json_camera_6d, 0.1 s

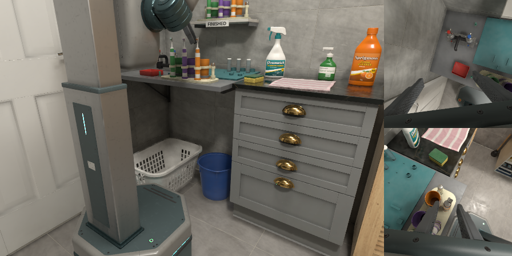R 9 -434 1225, 46 87 18, -30 34 -89, 45. L -231 -771 1395, -20 81 55, 96 28 -7, 128. Base. Camera 1093, -1 -94 -35
{"right": {"position": [0.009, -0.434, 1.225], "rotation": [0.837, -0.357, -0.414, -0.297, 0.338, -0.893], "gripper": 0.045}, "left": {"position": [-0.231, -0.771, 1.395], "rotation": [0.211, -0.517, 0.829, 0.957, 0.284, -0.066], "gripper": 0.128}, "base": [0.000, 0.000, 0.000]}

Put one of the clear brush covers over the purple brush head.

{"right": {"position": [0.000, -0.468, 1.229], "rotation": [0.838, -0.391, -0.381, -0.255, 0.337, -0.906], "gripper": 0.045}, "left": {"position": [-0.231, -0.771, 1.395], "rotation": [0.211, -0.518, 0.829, 0.957, 0.283, -0.067], "gripper": 0.128}, "base": [0.000, 0.000, 0.000]}
